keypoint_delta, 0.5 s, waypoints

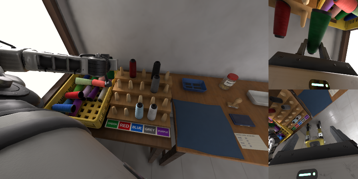R 260 14 176, 0 100 0, 83 0 -56, 110. L -132 323 485, -2 50 87, -100 -4 1, 38. Base. Head 34 48. Camera 585, 0 74 67, 100 0 0

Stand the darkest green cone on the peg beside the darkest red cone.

R500500500 L554513532509390530489386532 B500500500 E500500
